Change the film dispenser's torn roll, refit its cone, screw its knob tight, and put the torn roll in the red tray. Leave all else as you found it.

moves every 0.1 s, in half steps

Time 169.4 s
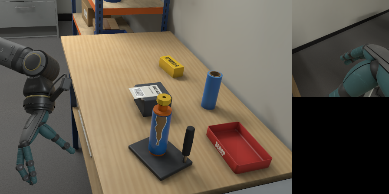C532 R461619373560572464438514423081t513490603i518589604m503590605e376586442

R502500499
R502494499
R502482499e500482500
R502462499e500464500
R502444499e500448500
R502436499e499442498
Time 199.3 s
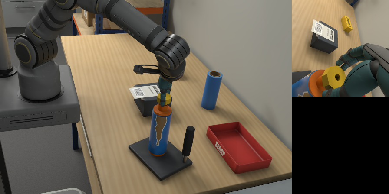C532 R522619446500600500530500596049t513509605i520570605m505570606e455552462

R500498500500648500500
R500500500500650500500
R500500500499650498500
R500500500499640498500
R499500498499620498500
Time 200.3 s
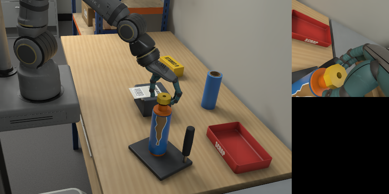C532 R522619446499600500591501459049t513509605i520570605m505570606e430540479

R504498500499586498500
R505498496499606498500
R505496496497626499500
R505498496497642499500
R503498497495648498500
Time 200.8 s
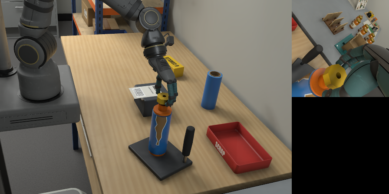C532 R522619446499600501539502408049t513509605i520570605m505570606e438542480

R501498497496650500500
R500500500497650499500e616554491
R500500500498650501500
R498502501500646500500
R498500501499632503500
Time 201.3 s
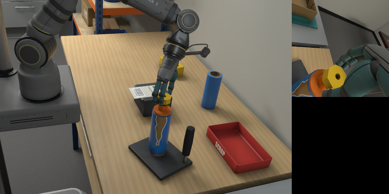C532 R522619445501600500440501420049t513509605i520570605m505570606e461552478

R500500500501612502500t500504500i500497500m500496500
R501498502501580502500t500506500i500495500m500494500
R500500500500550500500
R500498500500518500500t500505500i500495500m500494500
R500500500500488500500t500504500i500495500
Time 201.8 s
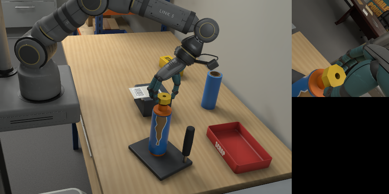C532 R522619446500600500407500464038t513514605i520565605m505564606e470561475

R500498500500454500500t500504500
R500500500500424500500t500509498i500496499m500495498
R500500500500394500500t502525493i499488497m500487495
R502500499500372500500t504538485i498481495m499481492
R502498499500358500500t503535486i498482495
